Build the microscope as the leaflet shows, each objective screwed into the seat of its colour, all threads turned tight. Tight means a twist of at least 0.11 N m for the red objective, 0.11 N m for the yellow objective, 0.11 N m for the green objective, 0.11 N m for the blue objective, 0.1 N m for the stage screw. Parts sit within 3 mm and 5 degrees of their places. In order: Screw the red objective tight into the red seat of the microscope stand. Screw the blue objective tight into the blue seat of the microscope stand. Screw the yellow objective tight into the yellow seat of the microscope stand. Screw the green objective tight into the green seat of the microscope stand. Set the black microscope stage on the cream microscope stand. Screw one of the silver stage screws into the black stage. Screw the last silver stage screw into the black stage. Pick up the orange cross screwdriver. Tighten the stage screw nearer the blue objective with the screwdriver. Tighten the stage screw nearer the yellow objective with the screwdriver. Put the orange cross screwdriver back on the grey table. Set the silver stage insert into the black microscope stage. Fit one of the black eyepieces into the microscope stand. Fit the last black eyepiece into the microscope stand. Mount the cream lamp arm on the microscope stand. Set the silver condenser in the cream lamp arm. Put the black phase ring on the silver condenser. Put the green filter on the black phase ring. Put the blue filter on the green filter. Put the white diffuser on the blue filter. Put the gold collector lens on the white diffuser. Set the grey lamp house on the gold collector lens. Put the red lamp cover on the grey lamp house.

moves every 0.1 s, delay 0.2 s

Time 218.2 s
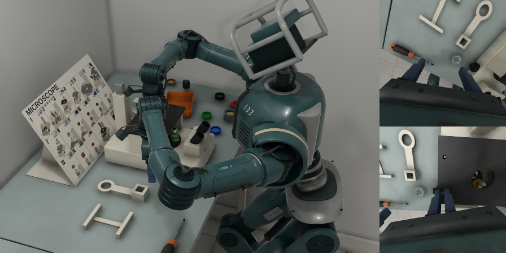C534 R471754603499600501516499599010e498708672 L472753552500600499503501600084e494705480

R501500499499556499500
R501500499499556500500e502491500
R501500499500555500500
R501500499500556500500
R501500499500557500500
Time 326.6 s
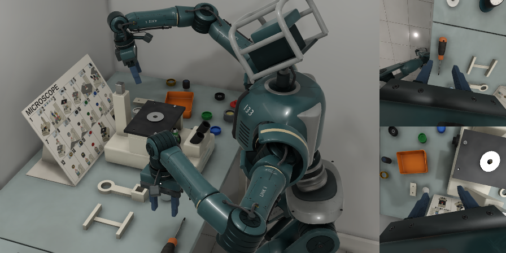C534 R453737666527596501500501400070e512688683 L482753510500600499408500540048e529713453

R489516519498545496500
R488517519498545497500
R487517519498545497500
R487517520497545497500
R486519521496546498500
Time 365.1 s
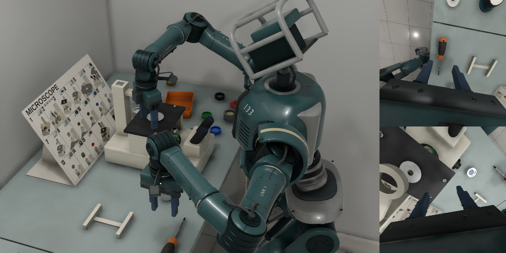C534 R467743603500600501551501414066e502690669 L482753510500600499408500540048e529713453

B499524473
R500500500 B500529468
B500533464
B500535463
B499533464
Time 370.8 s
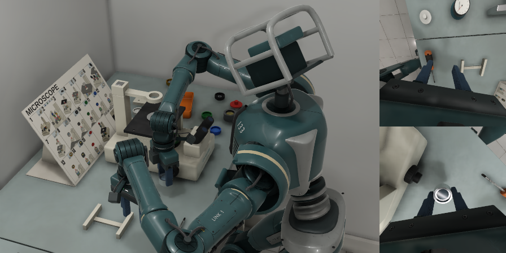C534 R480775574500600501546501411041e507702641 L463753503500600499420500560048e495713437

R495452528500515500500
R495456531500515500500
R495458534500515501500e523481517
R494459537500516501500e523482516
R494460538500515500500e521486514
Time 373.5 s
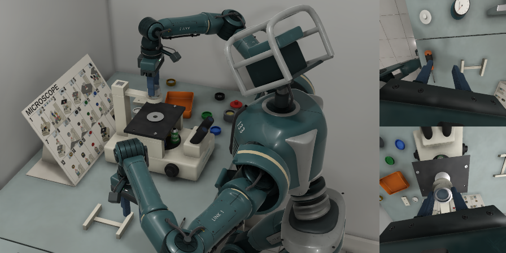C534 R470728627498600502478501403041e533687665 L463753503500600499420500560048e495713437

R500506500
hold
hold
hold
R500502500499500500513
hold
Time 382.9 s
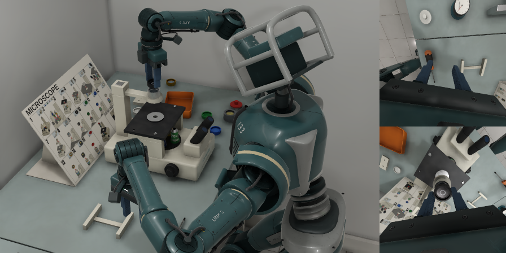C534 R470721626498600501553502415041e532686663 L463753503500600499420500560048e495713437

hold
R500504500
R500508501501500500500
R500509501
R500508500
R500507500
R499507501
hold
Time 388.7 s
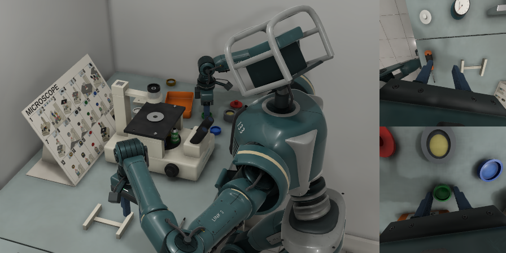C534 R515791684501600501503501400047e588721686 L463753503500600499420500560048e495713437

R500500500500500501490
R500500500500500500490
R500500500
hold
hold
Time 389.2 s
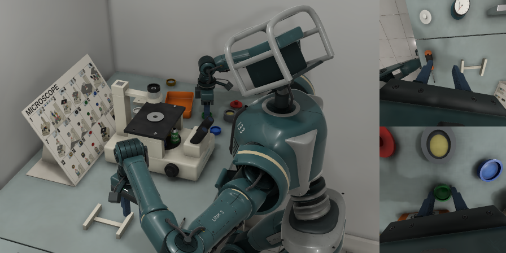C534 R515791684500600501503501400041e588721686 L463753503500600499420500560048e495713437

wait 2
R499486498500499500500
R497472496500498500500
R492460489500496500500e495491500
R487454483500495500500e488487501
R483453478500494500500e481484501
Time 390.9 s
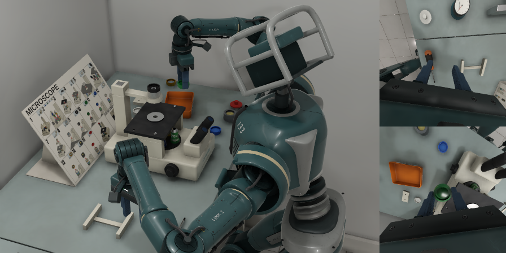C534 R492738655500600502534502406041e561701683 L463753503500600499420500560048e495713437

R473465466500491500500
R473467465500492500500
R473471464500493501500e470476471
R475480467500495501500e476476471
R478488472500496501500e480483475
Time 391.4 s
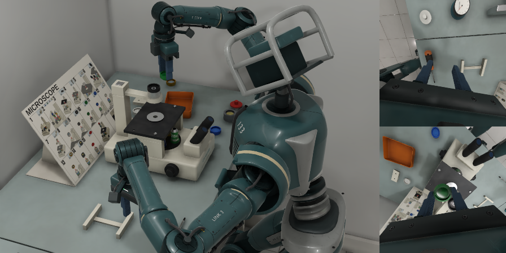C534 R478719637499600501548501412041e543688672 L463753503500600499420500560048e495713437

R485501482
R492510490500498500500
R497509497
R499504499
hold
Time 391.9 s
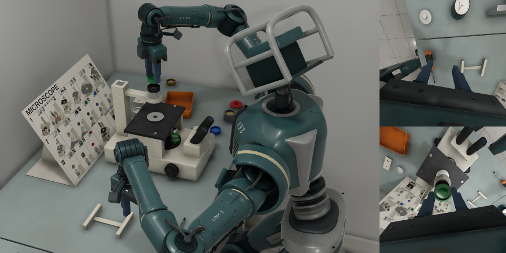C534 R470717626499600502553502415041e533681661 L463753503500600499420500560048e495713437

R500500500
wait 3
R500503501
R499507502500500501500
R499508502
R500506501
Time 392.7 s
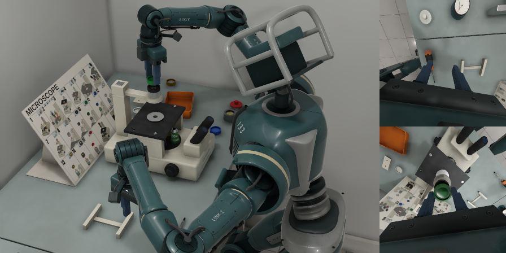C534 R470719626498600502553502415041e533682662 L463753503500600499420500560048e495713437

R500505500
R500505500
R500506500
R500506500
hold
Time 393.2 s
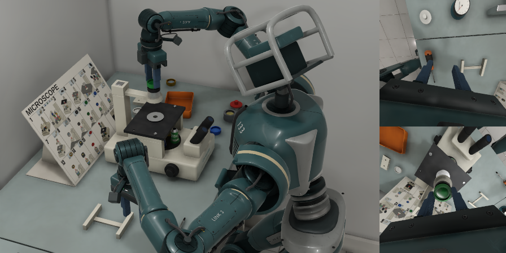C534 R469722627498600502553503415041e533683663 L463753503500600499420500560048e495713437

hold
hold
R500500500
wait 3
R500500500500500500513
hold
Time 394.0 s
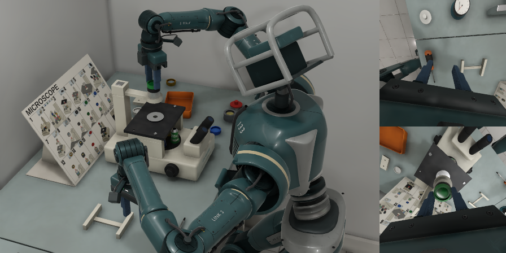C534 R469722627498600502553503415041e534684663 L463753503500600499420500560048e495713437

hold
hold
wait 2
R501491501500500500512
R504484503
R512491507500501500500
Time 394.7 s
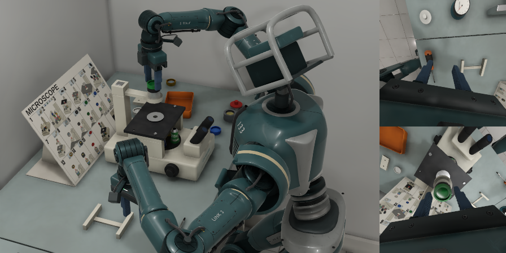C534 R469722627498600502553503415054e534684663 L463753503500600499420500560048e495713437

R520506513500502500500
R529520519500503500500
R534529522500504500500
R537534523500505499500
R536536523500505499500
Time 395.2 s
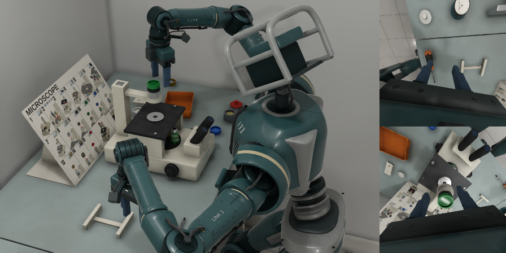C534 R477722632498600502551503414066e541685669 L463753503500600499420500560048e495713437

R534537522500505499500e537522521
R534538522500505499500e538523518
R534539521500506499500e538526516
R533540521500506499500e539529514
R532541520500506500500e540529510
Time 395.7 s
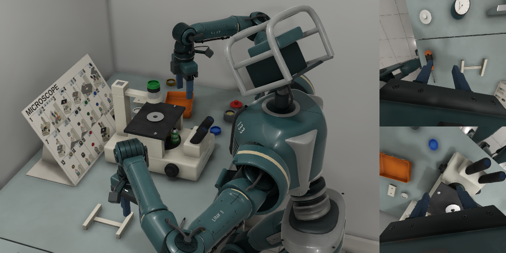C534 R496742643499600502543502410066e560697682 L463753503500600499420500560048e495713437

R531542520500505499500e538527506
R530543519500505499500
R528545518500505499500
R524545516500504500500
R521545514500504500500
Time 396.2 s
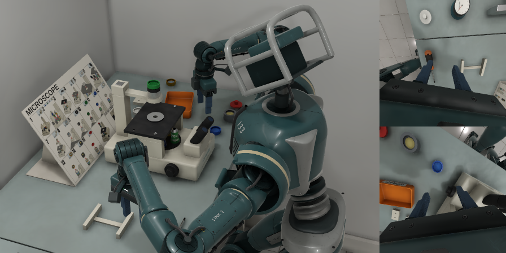C534 R514764654500600501534501406066e581712686 L463753503500600499420500560048e495713437

R514536509
R507525504
R502512501
hold
R500500500501501500500
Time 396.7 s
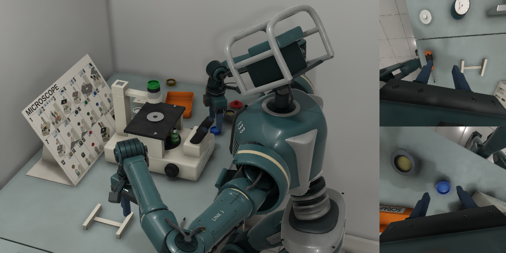C534 R523784659499600500529500404066e593721685 L463753503500600499420500560048e495713437

hold
hold
hold
R499508499499500499500
R498515498499499499500
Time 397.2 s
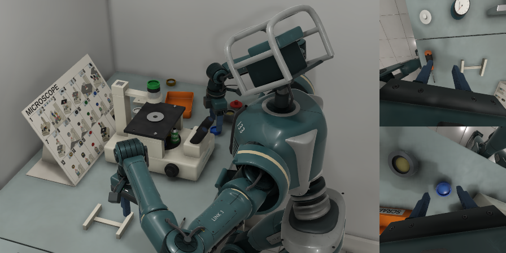C534 R523785659500600501528501404066e593721685 L463753503500600499420500560048e495713437

R499515498
R500511499
R500506500
hold
hold
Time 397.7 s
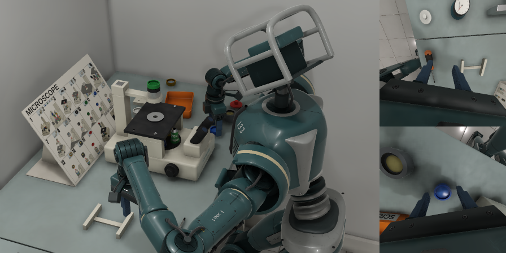C534 R522791659501600500529500404066e591721686 L463753503500600499420500560048e495713437

hold
R500500500500500500460
R500500500500500500460
R500500500500500500460
R500500500500500500460
R500500500500500500460
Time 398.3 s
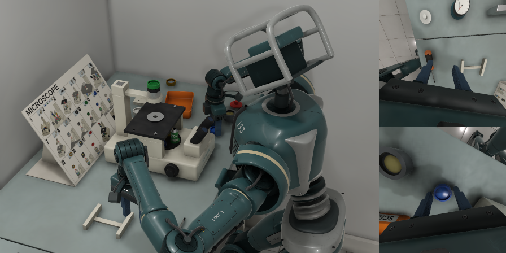C534 R522791659501600500529500404047e590721686 L463753503500600499420500560048e495713437

R500500500500500500490
R500500500500500500490
R500500500500500500490
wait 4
R499488499500499500500
R498475497500498500500
R493464492500495501500
R488458486501491501500
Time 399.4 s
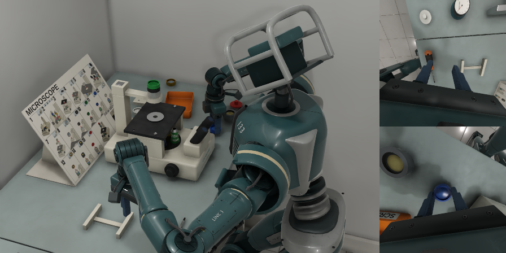C534 R522788658500600500530500405041e591721686 L463753503500600499420500560048e495713437

R484457481501488500500e476481503
R482458479500487500500
R482464480500489501500
R484473481500492501500
R487485485500495500500
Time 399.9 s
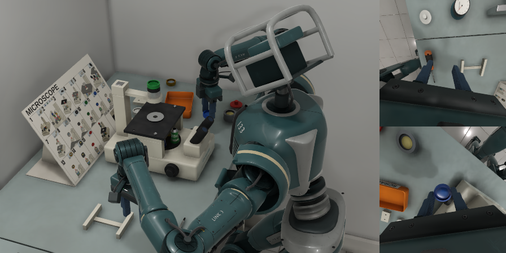C534 R515766650499600502547502412041e582714686 L463753503500600499420500560048e495713437

R491496490500497500500
R495501495
hold
R499501500
hold
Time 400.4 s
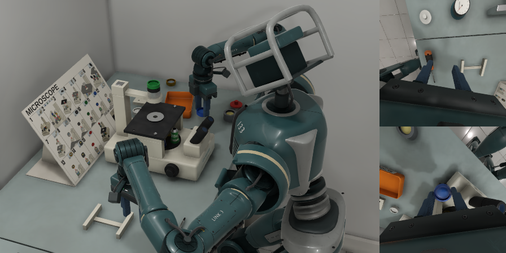C534 R510761645498600502553502415041e573708686 L463753503500600499420500560048e495713437

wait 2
B504498500
B515491500
B527484499
B535479499
B533481499
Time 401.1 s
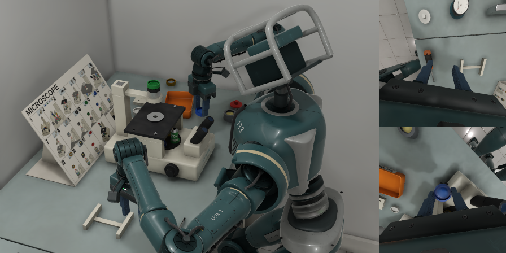C534 R508761646498600502553503415041e571708688 L462753505499600499420500560048e494713439

B522487500
R501499499
hold
hold
hold
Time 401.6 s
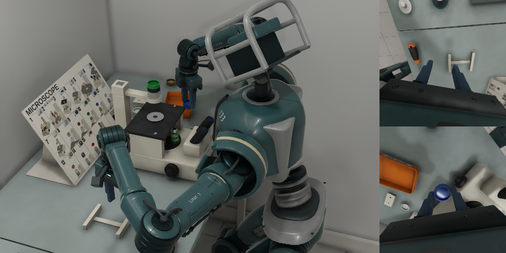C534 R498762659499600501552502415041e561708700 L451753518500600499420501560048e483713451

hold
hold
R499487498
R496472495
R492460490
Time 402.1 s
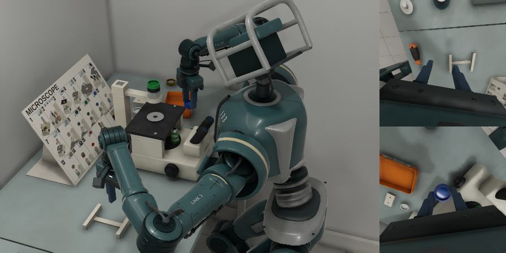C534 R499761658498600502552502415041e562708699 L452753517500600499420500560048e484713450

R487454485
R484453481e475471489
R482453478499499500500e473469486
R480455476e472470483
R479458475
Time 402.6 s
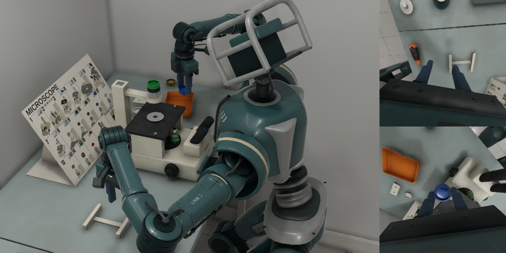C534 R493741652498600502552503415041e553698696 L452753517500600499420500560048e484713450

R476459473
R475460471
R474466470
R474471470
R476483473
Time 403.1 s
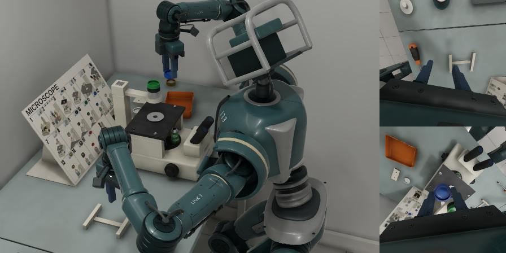C534 R482719639498600502553502415041e537683685 L452753517500600499420500560048e484713450

R481495479e482491481
R487507487e489497490
R493513494e495502498
R498512498
R500505500
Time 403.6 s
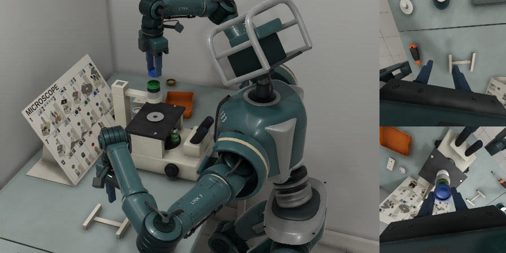C534 R471711626498600502552503415041e526677673 L452753517500600499420500560048e484713450

hold
hold
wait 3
R499503501
R499507502
R499508502
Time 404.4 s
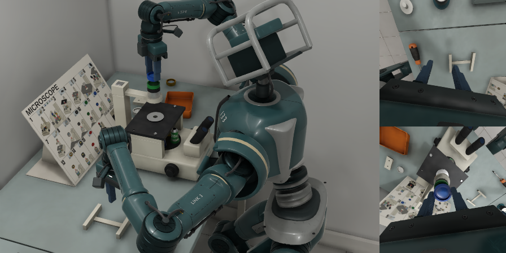C534 R470714626498600502552503415041e525678674 L452753517500600499420500560048e484713450

R499507502
R499506501
R500506500
R500505500
R500505500
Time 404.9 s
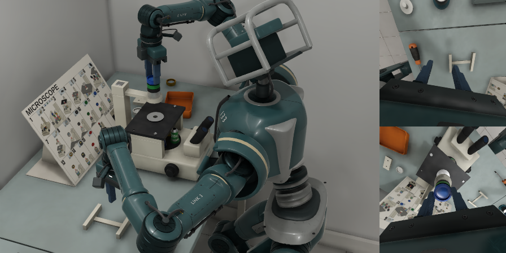C534 R469718627498600502553503415041e525679675 L452753517500600499420500560048e484713450

R500505500
hold
hold
hold
R499502500500500499513
hold
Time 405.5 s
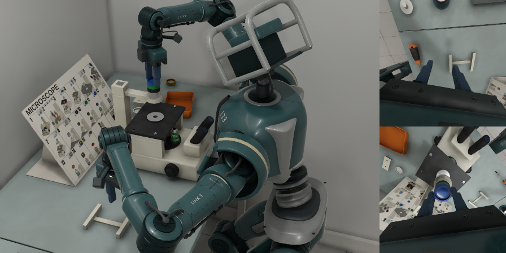C534 R470720627498600502553503415041e525680675 L452753517500600499420500560048e484713450

hold
R501499500
hold
hold
hold
